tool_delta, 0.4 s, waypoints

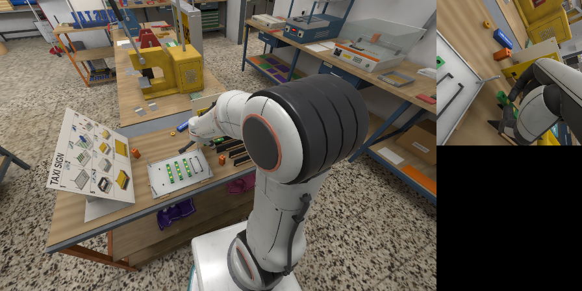R -34 634 579, 37 91 17, -41 0 91, 1, tips 25 50 154, 25 83 156, 9 62 95, -14 59 85, -30 57 77. Base. Head -17 48. Camera 712, 0 75 66, 100 0 0

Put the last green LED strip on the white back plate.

R524476446489499472499t500504499i501496498m500501496r500502495l500501496 B500500500
